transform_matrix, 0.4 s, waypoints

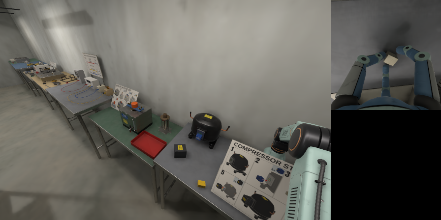R 411 -467 19, -2 -10 -100, -97 -24 4, 37, tips 0 -8 147, 31 18 147, -31 18 147. Base. Camera 61 201 699, 83 -8 -55, -10 -99 0
matrix: 0.246 -0.969 -0.019 0.411 -0.965 -0.243 -0.098 -0.467 0.090 0.042 -0.995 0.019; gripper: 0.037; thumb: 0.000 -0.008 0.147; index: 0.031 0.018 0.147; middle: -0.031 0.018 0.147
base: 0.000 0.000 0.000

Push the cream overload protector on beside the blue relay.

matrix: 0.245 -0.969 -0.019 0.411 -0.965 -0.243 -0.098 -0.467 0.090 0.042 -0.995 0.019; gripper: 0.016; index: 0.015 0.009 0.148; middle: -0.016 0.010 0.148
